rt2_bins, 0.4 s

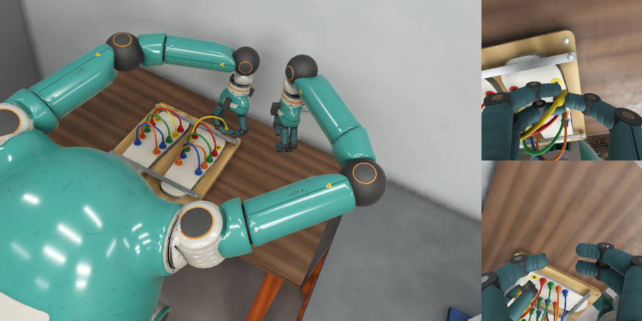R 505 -252 934, -2 -1 -100, -82 -57 2, 32, tips 0 -25 129, 12 24 131, -12 24 131. L 512 -98 865, -18 0 -98, -24 -97 4, 0, tips 0 11 129, 12 -9 132, -12 -3 130. Base. Camera -285 -379 1752, 62 17 -76, 43 -89 15

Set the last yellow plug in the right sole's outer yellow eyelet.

0 128 128 128 128 128 128 191 128 128 128 128 128 128 128 128 128 113 135 106 155 118 186 255 128 126 127 128 130 127 128 129 128 128 128 128
